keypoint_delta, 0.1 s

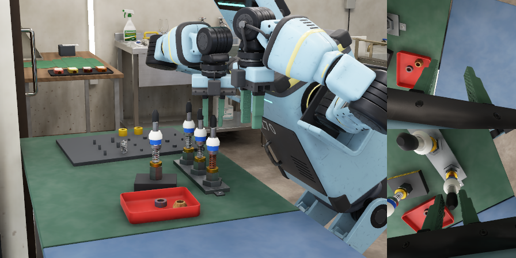R 54 347 1396, 0 100 0, 100 0 0, 26. L 129 290 1179, 0 100 -1, 34 -1 -94, 46. Base. Camera 531, 0 25 97, 100 -1 0

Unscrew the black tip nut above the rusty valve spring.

R500500500501501524499501477 L500500500 B500500500
